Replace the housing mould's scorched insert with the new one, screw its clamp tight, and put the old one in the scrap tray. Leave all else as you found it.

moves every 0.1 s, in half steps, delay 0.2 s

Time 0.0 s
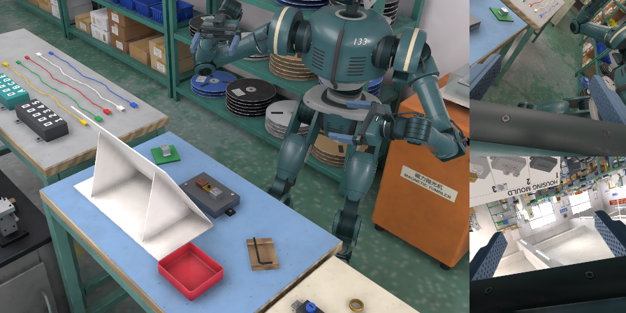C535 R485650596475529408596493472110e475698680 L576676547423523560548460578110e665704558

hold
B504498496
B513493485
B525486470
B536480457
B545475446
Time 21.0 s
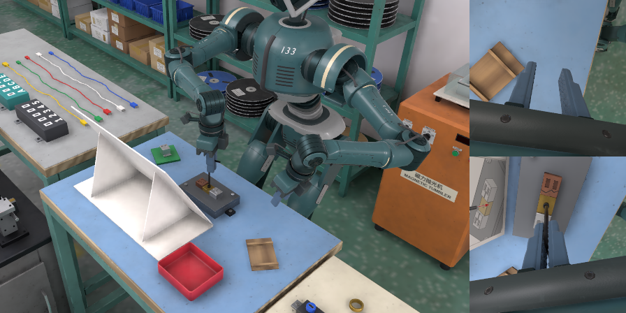C535 R488714533500600500550500586004e461664603 L534713502474593527572500569029e617680514

R496500495500608500500
R495498497500606500500
R493500501500606500500e498508499
R492500502502608501500 Le501494498
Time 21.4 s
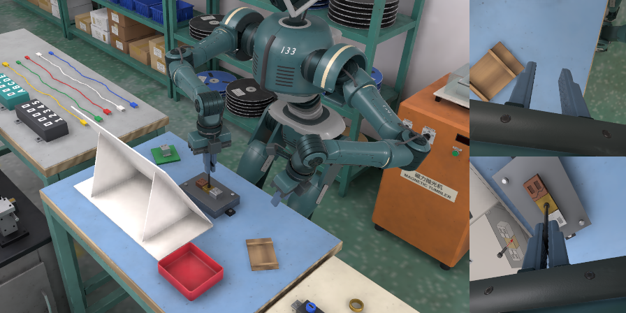C535 R487714532500600500597500523004e461665602 L534713502474593527572500569029e617680514

R493500501502608501500e500506500
R494498503499606502500
R495502504499606502500
R495498504500606500500
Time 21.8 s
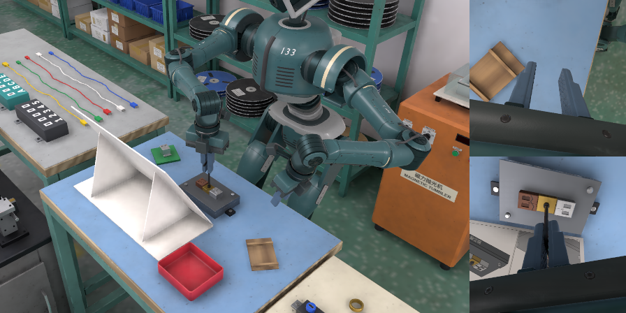C535 R485714532500600500584500446004e460666603 L534713502474593527572500569029e617680513

R496500507500608500500
R498500508502608501500
R501500507502606501500e498510503
R502500505500600500500
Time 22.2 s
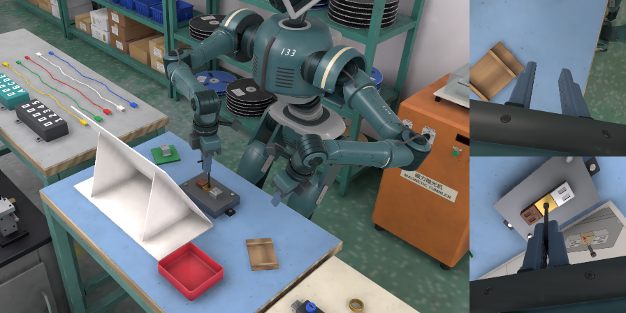C535 R484714533500600500519500402004e459667604 L534713502474593527572500569029e617680513

R500502504500562500500
R499504502500522500500
R500508500
R500510500
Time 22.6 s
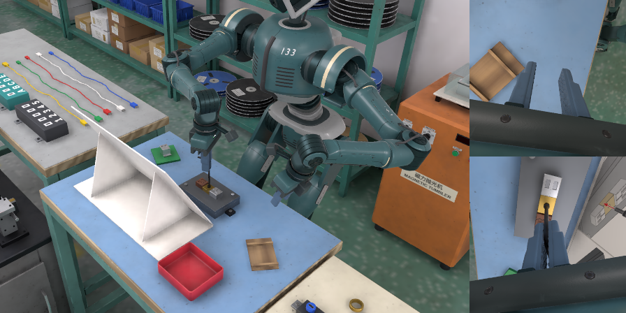C535 R484714534500600500463500407004e459668605 L534713502474593527572500569029e617679513

hold
R500502500
hold
hold
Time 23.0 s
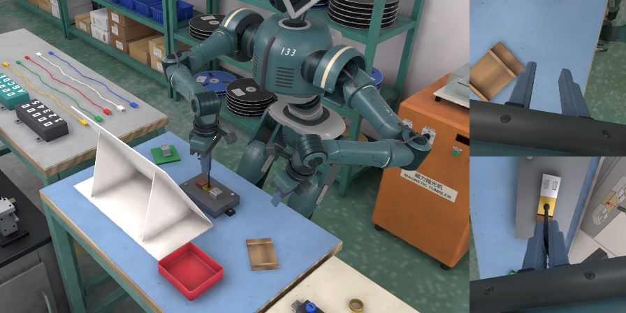C535 R484715534500600500462500407004e459669605 L534713502474593527572500569029e617679513

R499502497500454500500
R499502493500410500500
R500502491500392500500
R502502492500390500500
R504502493500392500500
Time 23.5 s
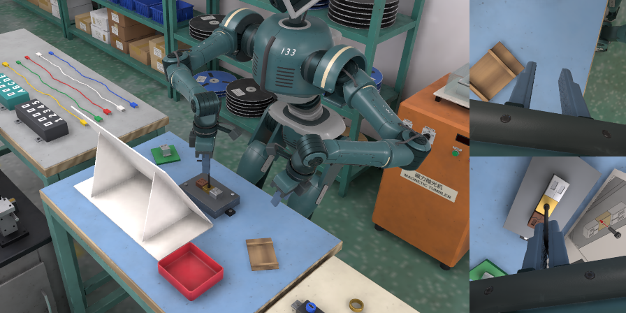C535 R484715533500600500515500401004e460668604 L534713502474593527572500569029e617679513

R506502494499392497500
R506502494499390497500
R506502497500390500500
R508502498500392500500
